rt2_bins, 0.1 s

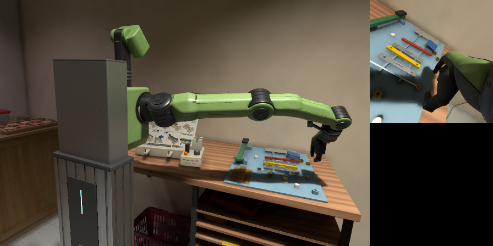R 388 -704 923, -1 9 -100, 99 11 0, 36, tips 15 12 112, 15 82 113, 6 44 74, -10 40 66. Base. Camera -657 -599 1235, 89 42 -20, 43 -90 4

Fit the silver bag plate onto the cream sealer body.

0 130 128 127 128 129 128 159 128 128 128 128 128 128 128 128 128 128 128 128 145 128 128
